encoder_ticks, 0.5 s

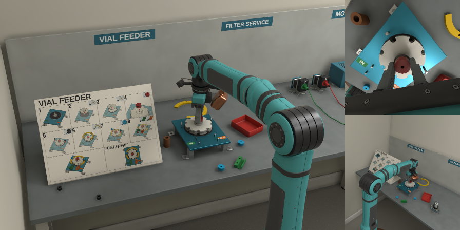R joints 29 -1 101 0 79 126, 573 -288 103, 0 0 -100, 42 -91 0, 32. Camera -206 934 1012, 51 -68 -53, -79 -61 2
2382,2040,3200,2046,2952,3479,32

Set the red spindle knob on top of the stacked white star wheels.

2382,2041,3200,2048,2953,3973,47
